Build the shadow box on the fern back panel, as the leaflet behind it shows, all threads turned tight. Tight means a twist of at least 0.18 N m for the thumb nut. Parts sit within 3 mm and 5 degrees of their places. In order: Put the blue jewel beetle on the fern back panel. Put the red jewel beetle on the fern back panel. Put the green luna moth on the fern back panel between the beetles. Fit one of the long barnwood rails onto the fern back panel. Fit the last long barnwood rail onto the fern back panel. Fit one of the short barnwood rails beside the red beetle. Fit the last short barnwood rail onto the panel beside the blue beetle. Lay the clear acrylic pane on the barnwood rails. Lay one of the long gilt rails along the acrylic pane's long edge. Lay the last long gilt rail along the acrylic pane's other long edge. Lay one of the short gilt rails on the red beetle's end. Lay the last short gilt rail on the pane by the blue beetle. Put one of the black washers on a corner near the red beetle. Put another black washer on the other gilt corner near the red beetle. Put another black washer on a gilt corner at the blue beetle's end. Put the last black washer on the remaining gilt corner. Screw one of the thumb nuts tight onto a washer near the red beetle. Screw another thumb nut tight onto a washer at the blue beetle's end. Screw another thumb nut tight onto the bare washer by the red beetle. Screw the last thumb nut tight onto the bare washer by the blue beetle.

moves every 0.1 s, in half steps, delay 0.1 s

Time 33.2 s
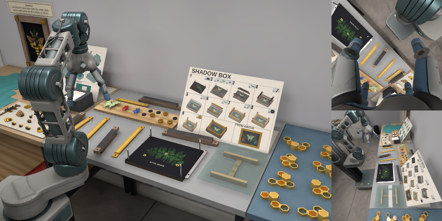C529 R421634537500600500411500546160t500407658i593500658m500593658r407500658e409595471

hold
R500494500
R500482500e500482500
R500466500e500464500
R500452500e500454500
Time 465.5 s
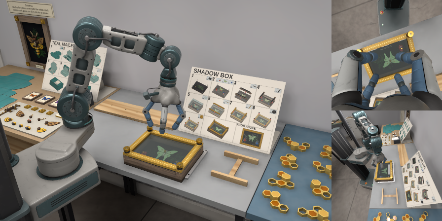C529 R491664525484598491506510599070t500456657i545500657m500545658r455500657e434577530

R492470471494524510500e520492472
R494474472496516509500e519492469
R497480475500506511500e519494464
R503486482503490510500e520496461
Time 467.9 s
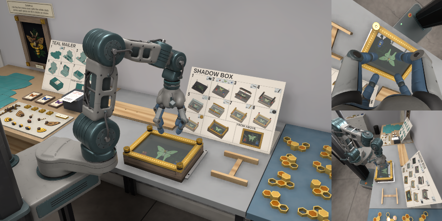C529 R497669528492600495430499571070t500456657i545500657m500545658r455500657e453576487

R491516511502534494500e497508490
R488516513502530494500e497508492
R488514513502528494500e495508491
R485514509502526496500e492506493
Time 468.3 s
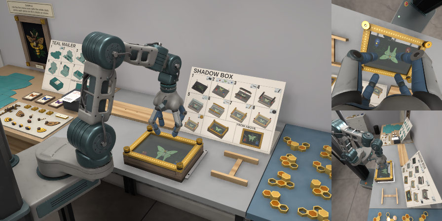C529 R495673531497600497451501587070t500456657i545500657m500545658r455500657e452578485

R487512510503522497500e493504495
R490510509503518497500e493504495
R491508507501516498500e494504498
R491506505501514498500e496506498
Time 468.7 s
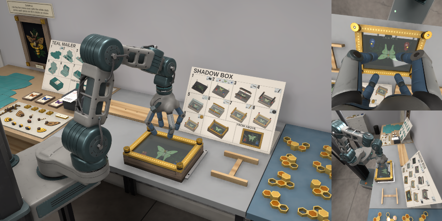C529 R493675533499600499464500593070t500456657i545500657m500545658r455500657e451579484

R493506506501510498500
R495504502503506499500
hold
hold
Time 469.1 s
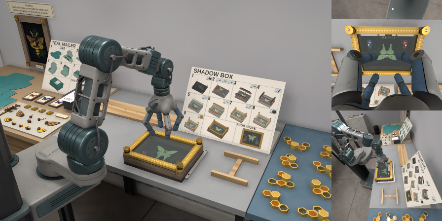C529 R491676534500600500472500596070t500456657i545500657m500545658r455500657e450579484

R500518500
R500536500499502502500
R500540500
R500532500
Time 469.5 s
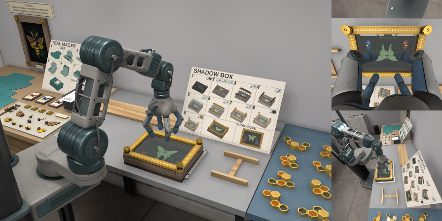C529 R491681534499600500473500596070t500456657i545500657m500545658r455500657e452581486

R498518499
R498508499
hold
hold
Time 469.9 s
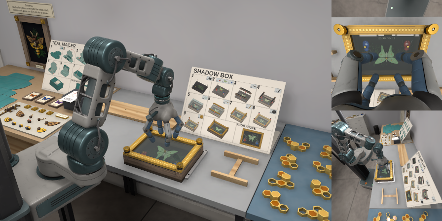C529 R491685534499600500473500596070t500456657i545500657m500545658r455500657e453581487

R482500497500512500500t500506500i495500500m500494500r506500500
R459500494498524499500t500512500i489500500m500487500r512500500
R434500488499538497500t500512500i489500500r512500500
R417500486501548498500t500510500i489500500m500489500r512500500
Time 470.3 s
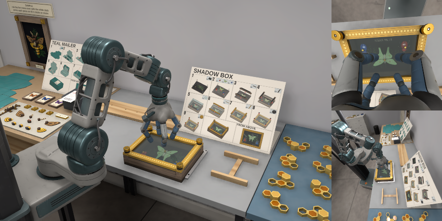C529 R487685534500600500481500598060t500461657i541500657m500540658r460500657e451580486

R407502484500556500500t500505500i496500500r505500500
R405502483499558502500t500503500i496500500r504500500
R409506485499556502500m500496498r503500499
R417508486502550501500t500505498i492500497m500491496r509500497e463496474
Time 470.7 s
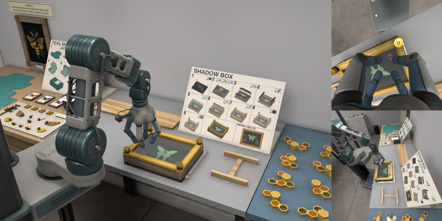C529 R468685530501600499520500598040t500471657i532500657m500530658r470500657e442576480

R437516490502538501500t500501499i498500499m500497499r502500499e474502485
R457522493499526502500t500504498i495500498m500494498r505500498
R479528498499512502500t500505498i492500497m500492497r507500497
R494526500m500492497
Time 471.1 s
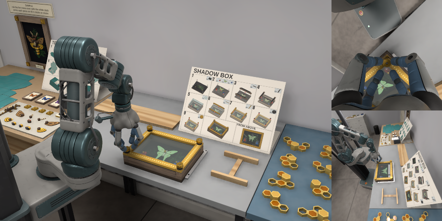C529 R455689528501600500547500588032t500473656i527500656m500524656r475500656e436576477

R499516497i495500498m500495498r505500498
Rt500494503i507500504m500511504r491500504
Rt500492504i509500505m500513505r489500505
Ri509500504r489500504
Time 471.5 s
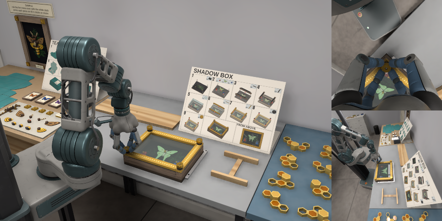C529 R454692528500600500548500588029t500475656i524500655m500523655r476500655e437577479

R500500500500502500500t500503501i498500502m500499502r502500502
Rt500506500i495500500m500495500r506500500
Rt500507499i494500499m500493499
Rt500507499i493500499m500493499r507500499
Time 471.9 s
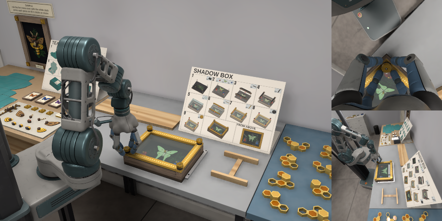C529 R454692528500600500549500587034t500474658i526500658m500527658r473500658e437577479

Rt500506500i494500500m500494500r506500500
Rt500505500m500495500r506500500
R501500503t500499500i499500500m500495500r503500500
Rt500506497i493500497m500493497r508500496
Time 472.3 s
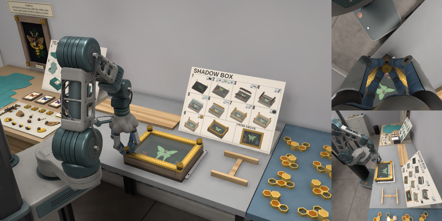C529 R454692528500600500549500587022t500480658i520500658m500521658r479500658e437577479

Rt500516491i478500487m500479488r523500487
Rt500526485i465500477m500468478r535500477
Rt500528483i462500473m500464474r538500473
R501496503497500501500t500527484i463500474
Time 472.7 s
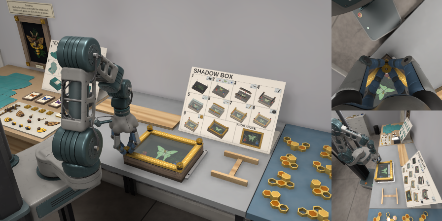C529 R454692528500600500549500587018t500481657i519500657m500518657r481500657e437577479

R501494503493500501500
R503488503490500503500
R502484505488500502500
R504482506488502502500
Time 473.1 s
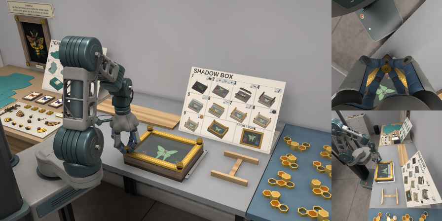C529 R454692528499600496548504588017t500481657i518500657m500518657r482500657e438577481

R504484506488502504500
R503488503
R501494503496500500500
R500496500
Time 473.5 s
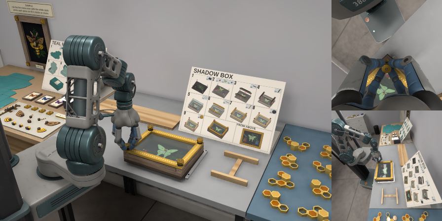C529 R454689529497599488548511587017t500481657i518500657m500517657r482500657e439578484

hold
R502492501497500501500
R507476509487500506500
R511458522476502512500
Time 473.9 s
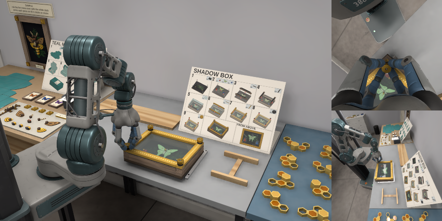C529 R455689529497599488548512587017t500481657i518500657m500517657r482500657e440578484

R517448533469502518500
R518446535466500519500
R516452530472500515500
R513466522481500510500
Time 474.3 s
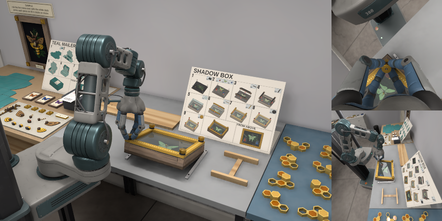C529 R457679535486594469545534582017t500481657i518500657m500518657r482500657e447581496

R508480512488500504500t500526485i464499474r537499473
R504490506493500501500i464499474r537499473
R500494504i464499474r537499473
Ri464499474r537499473
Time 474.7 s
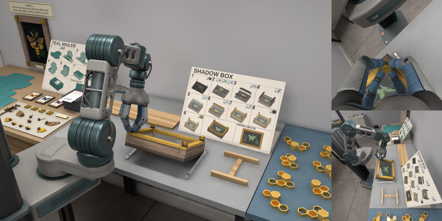C529 R459675538482590460543544579017t500481657i518500657m500518657r482500657e451583503

Ri464499475r537499473
Ri464498475r537498473
R499496497i464498475r537498473
R496502494503502497500i464498475r537498473
R492510488509502495500i464498475r537498473
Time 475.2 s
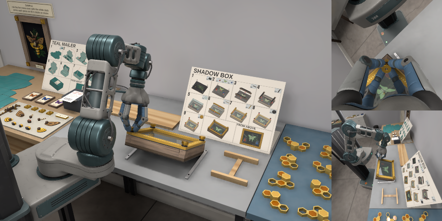C529 R459675538482590460543544579017t500481657i518500657m500518657r482500657e450583502

R487518480515500491500i464498475r537498473
R486522475517500490500i464498475r537498473
R488524476517500490500i464498475r537498473
R490522481516500492500i464498475r537498473
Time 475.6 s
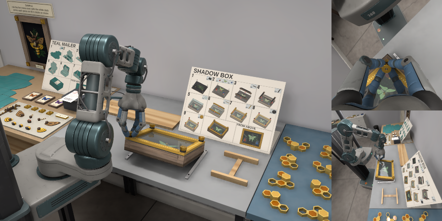C529 R457679534487594469546533582017t500481657i518500657m500518657r482500657e446581496

R492514488511502494500i464498475r537498473
R497506492506502496500i464498475r537498473
R499500497i464498475r537498473
Ri464498475r537498473
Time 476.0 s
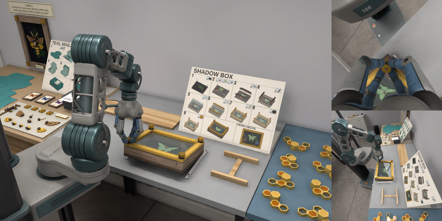C529 R456683532492597478547524585017t500481657i518500657m500518657r482500657e443579490

Ri464498475r537498473
Ri464498475r537498473
Ri464498475r537498473
R499500497501500498500i464498475r537498473
R497502497503500497500i464498475r537498473
Ri464497474r537497472
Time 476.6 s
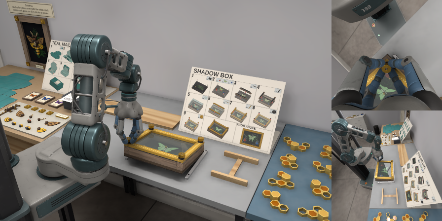C529 R456684531492597478547523585017t500481657i518500657m500517657r482500657e443579489

Ri464497475r538497473
R500496500i464497475r538497473
Ri464497475r538497473
Ri464497475r538497473
R499500497501502498500i464497475r538497473
R497504497503502497500i464497475r538497473
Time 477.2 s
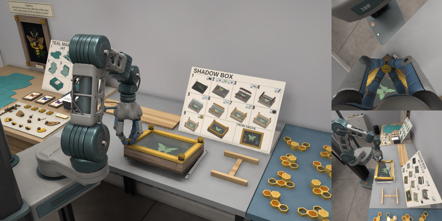C529 R456684531493598480547521586017t500481657i518500657m500518657r482500657e442578489

Ri464497474r538497472
Ri464497474r538497472
Ri464497474r538497472
Ri464497474r538497472
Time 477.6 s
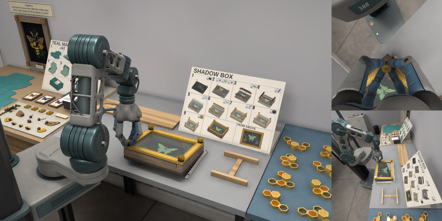C529 R455686531494598482548519586017t500481657i518500657m500517657r482500657e442578488

R501496498i464497474r538497472
R499500497501500498500i464497474r538497472e490504492
R498504495503500497500i464497474r538497472e487502488
R497508492506500496500i464497474r538497472
R496508494506500496500i464497474r538497472
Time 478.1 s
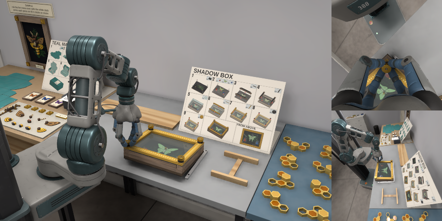C529 R455686530495598483548517586017t500481657i518500657m500518657r482500657e440579486

R496508494506502496500i464497474m500466475r538497472
R496508494506502496500i464497474r538497472
R498508495506500496500i464497474r538497472
R498506495506500496500t500526484i464497474r538497472
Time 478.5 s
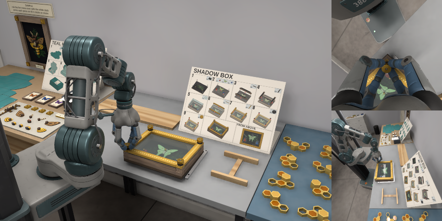C529 R454689529498599488549511587017t500481657i518500657m500517657r482500657e439578484

R498504495505500498500i464497474r538497472
R498502495505502498500i464497474m500466476r538497472
R499502497505502498500i464497474r538497472
R499502497505500498500i464497474r538497472
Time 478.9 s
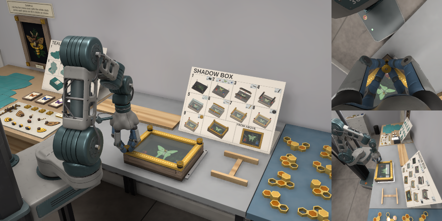C529 R454691528500600493549506587017t500481657i518500657m500517657r482500657e437578482

R499502497507500499500i464497474r538497472
R499500497506500500500i464496474r538497472
Ri464496474r538497472
Ri464496474r538497472
